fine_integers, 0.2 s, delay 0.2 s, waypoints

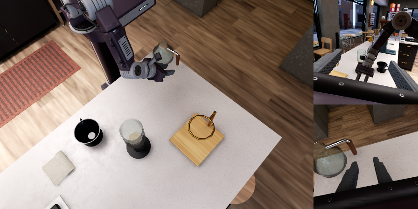R 465 -49 1004, 4 73 -68, 100 -6 0, 36. L 364 126 1297, 37 -93 -7, -92 -36 -17, 110. Camera 877 -487 1849, -34 29 -90, 70 71 -4
46514,-4948,100387,-17916,-16936,-7823,3555,36355,12596,129713,14871,-11995,15519,11000

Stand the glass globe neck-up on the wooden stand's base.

43270,1390,99371,-17089,-17453,-7517,3555,36345,12678,129706,14864,-11999,15530,11000
